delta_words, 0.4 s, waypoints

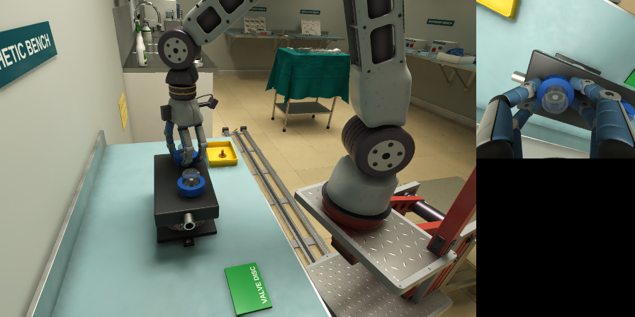R -113 338 581, 0 100 0, 63 0 -78, 41, tips 19 -29 146, 18 29 146, -18 29 146, -18 -29 146. Base. Camera 490, 3 51 86, 100 -6 0

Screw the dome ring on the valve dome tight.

R right 0 cw 46 close 17t500535484i500452474m500452474r500548474
